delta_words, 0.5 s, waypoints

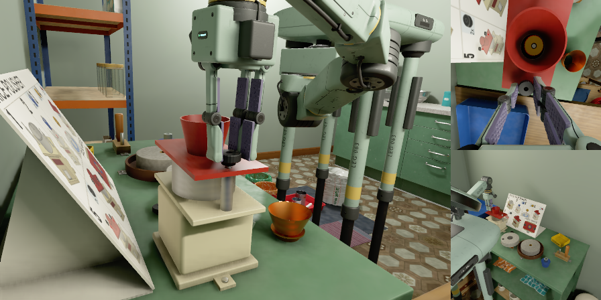R 9 89 360, -1 100 0, 81 0 58, 28. Base. Camera 1135, 1 26 97, 100 -5 0

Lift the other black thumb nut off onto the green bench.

R right 1 up 1 ccw 61 close 9 B500500500
